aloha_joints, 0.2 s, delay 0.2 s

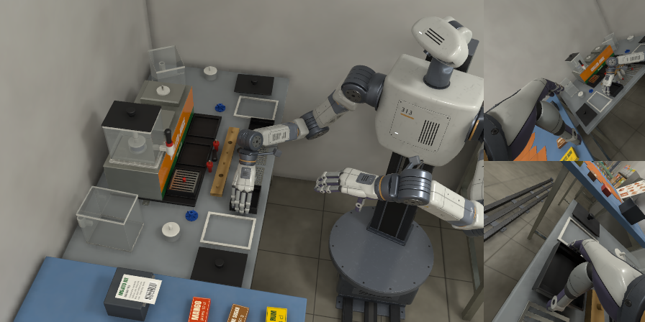R joints -13 26 36 109 54 -82 -40, 389 -460 19, -1 0 -100, 94 34 -1, 96, tips 15 -19 119, 21 113 121, 4 111 123, -13 112 119, -28 108 100. L joints 84 7 -42 69 97 -82 -30, 573 -88 458, 0 -36 -93, 0 93 -36, 96, tips 15 12 123, 21 -106 124, 4 -106 125, -13 -107 122, -28 -104 102. Torso joints 620. Base. Camera 1470 129 1527, -59 -34 -73, -50 87 1
[1.474, 0.128, -0.732, 1.199, 1.688, -1.426, -0.532, 1.00, 0.015, 0.012, 0.123, 0.021, -0.106, 0.124, 0.004, -0.106, 0.125, -0.013, -0.107, 0.122, -0.028, -0.104, 0.102, -0.232, 0.445, 0.623, 1.899, 0.944, -1.424, -0.692, 1.00, 0.015, -0.019, 0.119, 0.021, 0.113, 0.121, 0.004, 0.111, 0.123, -0.013, 0.112, 0.119, -0.028, 0.108, 0.100, 0.620, 0.000, 0.000, 0.000]

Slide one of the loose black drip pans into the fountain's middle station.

[1.475, 0.127, -0.733, 1.198, 1.688, -1.426, -0.532, 1.00, 0.015, 0.012, 0.123, 0.021, -0.106, 0.124, 0.004, -0.106, 0.125, -0.013, -0.107, 0.122, -0.028, -0.104, 0.102, -0.231, 0.446, 0.622, 1.898, 0.944, -1.424, -0.692, 1.00, 0.015, -0.023, 0.117, 0.021, 0.112, 0.121, 0.004, 0.102, 0.126, -0.013, 0.105, 0.122, -0.028, 0.099, 0.105, 0.620, 0.000, 0.000, 0.000]
